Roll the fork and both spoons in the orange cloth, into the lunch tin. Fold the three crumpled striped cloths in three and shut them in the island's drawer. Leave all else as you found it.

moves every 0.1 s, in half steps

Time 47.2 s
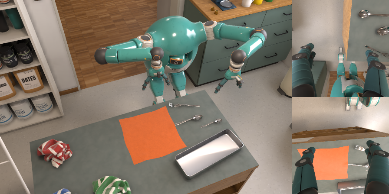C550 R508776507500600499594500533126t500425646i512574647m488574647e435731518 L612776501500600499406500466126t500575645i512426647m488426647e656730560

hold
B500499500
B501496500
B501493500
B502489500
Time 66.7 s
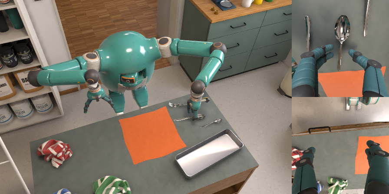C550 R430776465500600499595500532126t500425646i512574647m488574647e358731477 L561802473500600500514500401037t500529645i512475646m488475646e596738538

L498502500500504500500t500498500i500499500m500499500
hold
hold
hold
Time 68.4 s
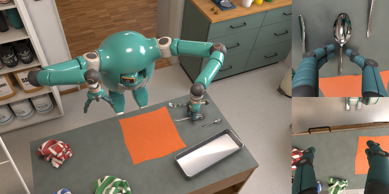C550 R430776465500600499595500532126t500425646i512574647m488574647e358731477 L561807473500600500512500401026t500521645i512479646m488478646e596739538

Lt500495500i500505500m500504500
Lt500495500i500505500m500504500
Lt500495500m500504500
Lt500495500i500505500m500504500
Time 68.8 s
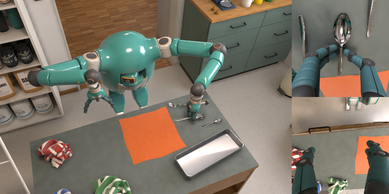C550 R430776465500600499595500532126t500425646i512574647m488574647e358731477 L561807473500600500512500401015t500515645i512484646m488483646e596739538

Lt500495500i500505500m500504500
Lt500495500i500505500m500504500
Lt500495500i500505500m500504500
Lt500495500i500505500m500504500
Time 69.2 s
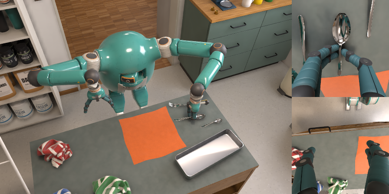C550 R430776465500600499595500532126t500425646i512574647m488574647e358731477 L561807473500600500512500401005t500510646i512489647m488487646e596739538

Lt500501500i500500499m500504500
Lt500498499i500502499m500501500
Lt500493497i500505498m500503499
Lt500488494i500508497m500506497
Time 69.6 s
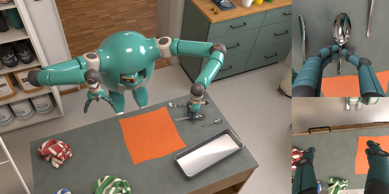C550 R430776465500600499595500532126t500425646i512574647m488574647e358731477 L561807473500600500512500401003t500509646i512490647m488489647e596739538

Lt500486493i500511496m500509496
Lt500489495
hold
hold
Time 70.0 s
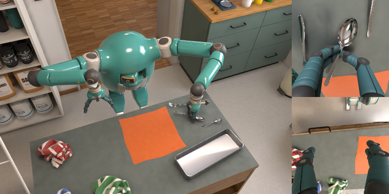C550 R430776465500600499595500532126t500425646i512574647m488574647e358731477 L561807473500600500512500401000t500502642i512495645m488493644e596739538

Lt500494497
Li500507497m500505498
hold
L500496500
L500494500
L500492500t500493497
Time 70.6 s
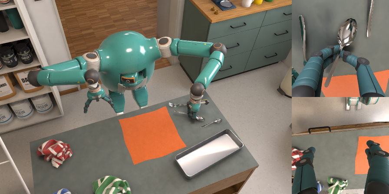C550 R430776465500600499595500532126t500425646i512574647m488574647e358731477 L561807473500600500512500401000t500501642i512495645m488494644e596739538

L500494500
L500494500
L500492500
hold
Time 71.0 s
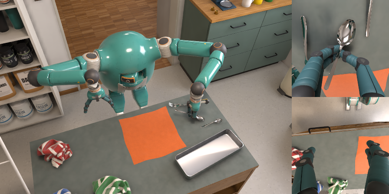C550 R430776465500600499595500532126t500425646i512574647m488574647e358731477 L561805473500600500512500401000t500501643i512495645m488494644e596738538

hold
Lt500497499i500504499m500502500
Lt500500501i500502500m500500501
hold
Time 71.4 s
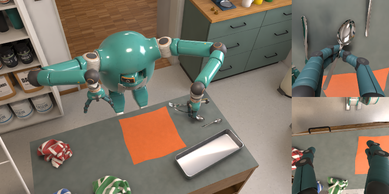C550 R430776465500600499595500532126t500425646i512574647m488574647e358731477 L561805473500600500512500401000t500502643i512494646m488493645e596738538

L500506500t500498500i500503499
L500514500t500497499i500504499m500503499
L500518500
L500516500t500497498i500505498
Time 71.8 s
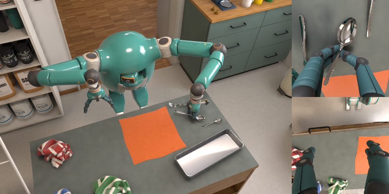C550 R430776465500600499595500532126t500425646i512574647m488574647e358731477 L561807473500600500512500401000t500502644i512494646m488493646e596739538

Lt500496498m500503499
L500502500i500505498m500504499
Lt500495498i500506498
Lm500504498
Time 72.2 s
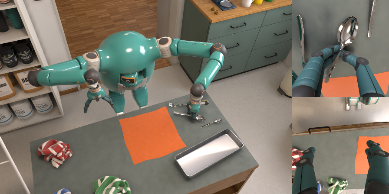C550 R430776465500600499595500532126t500425646i512574647m488574647e358731477 L561808473500600500512500401000t500502644i512495646m488493646e596739538

Lm500504498
Lt500502499i500500499m500499499
Lt500513501i500490500m500490501
Lt500521501i500483500m500484501
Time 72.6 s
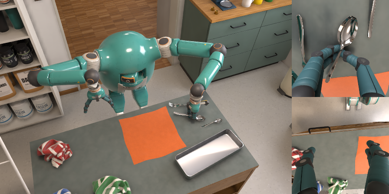C550 R430776465500600499595500532126t500425646i512574647m488574647e358731477 L561808473500600500512500401000t500505644i512494646m488492645e596740538

Lt500519502i500483501
Lt500516501i500485501m500487501
Lt500511501m500490501
Lt500508501i500493501
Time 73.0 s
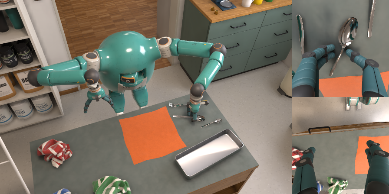C550 R430776465500600499595500532126t500425646i512574647m488574647e358731477 L561808473500600500512500401030t500524645i512477646m488477646e596739538

Lt500505501
Lt500497500i500502500m500502500
Lt500490498i500507499m500508499
Lt500485496i500511497m500512497
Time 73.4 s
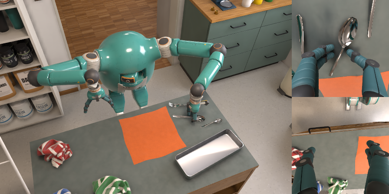C550 R430776465500600499595500532126t500425646i512574647m488574647e358731477 L561808473500600500512500401026t500522645i512478646m488478646e596739538

Li500510497
Lt500505502i500497501m500496501
Lt500510503
L494492501
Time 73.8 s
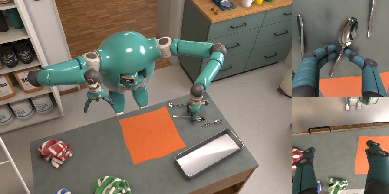C550 R430776465500600499595500532126t500425646i512574647m488574647e358731477 L561808473500600500512500401024t500521645i512480646m488479646e596740538

L487478505t500506501i500496501
L481470508500504500500
L479474508500510500500t500501500
L479478506500514500500
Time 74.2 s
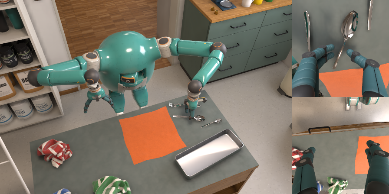C550 R430776465500600499595500532126t500425646i512574647m488574647e358731477 L557803474500600500508500400030t500525645i512477647m488477647e596738538

L479482506500518502500
L479484506500520502500
L479486506500518500500
L479488506500518500500
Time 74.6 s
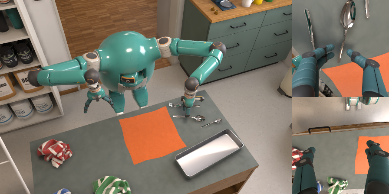C550 R430776465500600499595500532126t500425646i512574647m488574647e358731477 L552799476500600500493500400031t500525645i512477647m488477647e595736537

L479492506500518500500
L485496505500514500500
L493500503502508500500
L498500500
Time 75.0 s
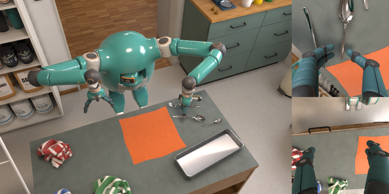C550 R430776465500600499595500532126t500425646i512574647m488574647e358731477 L549799477500600500485500401031t500525645i512477647m488477647e595736536

L500500500500500500500
hold
hold
Lt500502501i500497501m500497501
Lt500511504i500485504m500485504
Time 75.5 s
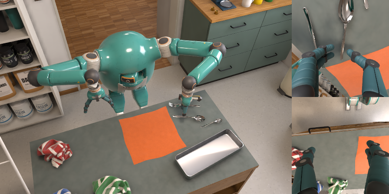C550 R430776465500600499595500532126t500425646i512574647m488574647e358731477 L549799477500600500485500401033t500526646i512476647m488475647e595736536

Lt500531505i500470504m500470504
Lt500543500i500458500m500458500
Lt500536497i500466497m500466497
Li500479496m500479496
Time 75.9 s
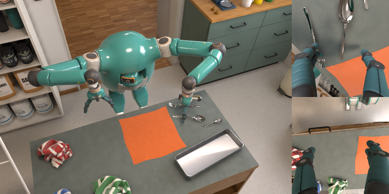C550 R430776465500600499595500532126t500425646i512574647m488574647e358731477 L549799477500600500485500401117t500568648i512434649m488434649e595736536

Lt500510498i500488497m500489497
Lt500506498i500494498m500494498
Lt500504499
L500502498t500492499i500508499m500508499
